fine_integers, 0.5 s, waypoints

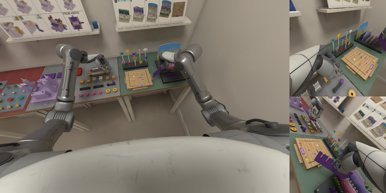R 618 -177 143, 18 10 -98, 77 60 21, 0, tips 18 46 133, 18 57 135, 7 49 68, -11 46 60. L 641 188 138, -25 -47 -85, -94 33 9, 3, tips 16 -36 135, 17 -64 135, 7 -47 81, -11 -44 72. Base. Camera 122 -7 620, 50 -5 -86, -11 -99 0
61833,-17681,14256,13223,27021,2612,0,1788,4603,13314,1798,5694,13493,721,4877,6790,-1080,4618,5979,64085,18802,13846,15398,-21210,3299,318,1613,-3617,13466,1687,-6408,13547,701,-4701,8062,-1073,-4375,7156,0,0,0

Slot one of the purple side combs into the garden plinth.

63421,-3593,11544,4951,30005,2936,0,2287,8498,11014,2697,1677,10786,720,4873,6771,-1078,4621,5972,64099,18832,13827,15394,-21206,3302,365,1553,-3602,13465,1652,-6461,13555,699,-4691,8060,-1072,-4385,7193,0,1,-2
